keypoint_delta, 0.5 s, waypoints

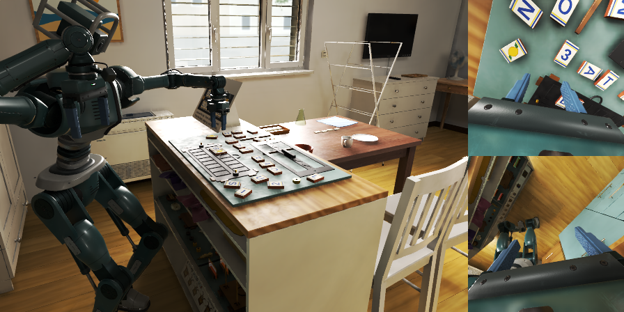R -363 225 807, 0 100 0, -21 0 -98, 110. L -76 424 1518, 0 100 0, 69 0 -72, 62. Base. Camera 522, 0 36 93, 100 0 0

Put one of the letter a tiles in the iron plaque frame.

R501500500499501499499501499 L500500500500500499500500499 B539542401
